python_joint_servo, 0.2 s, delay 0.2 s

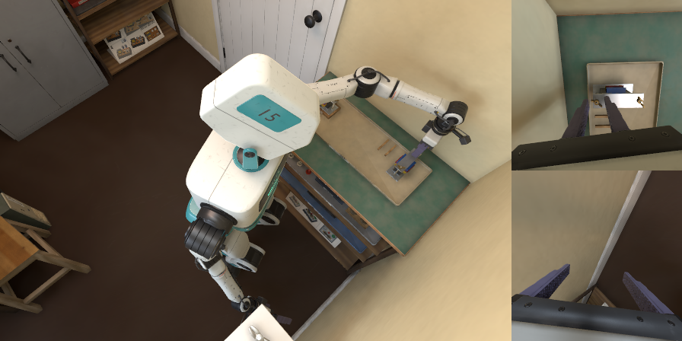R joints -10 0 24 52 -107 27 8, 344 -300 412, 62 14 -77, -78 11 -61, 128. L joints 88 48 -86 51 -93 91 -12, 571 465 892, 0 0 -100, -26 -97 0, 37. Torso joints 327. Base. Camera 257 -356 2038, -18 37 -91, 90 44 0
right.servo_j([-0.172, -0.003, 0.412, 0.910, -1.868, 0.465, 0.140])
right.gripper.move(0.128)
left.servo_j([1.534, 0.844, -1.494, 0.895, -1.622, 1.594, -0.215])
left.gripper.move(0.037)
torso.move(0.327)
base.move(0.000, 0.000, 0.000)

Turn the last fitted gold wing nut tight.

left.servo_j([1.533, 0.846, -1.493, 0.897, -1.624, 1.594, -0.584])
left.gripper.move(0.002)
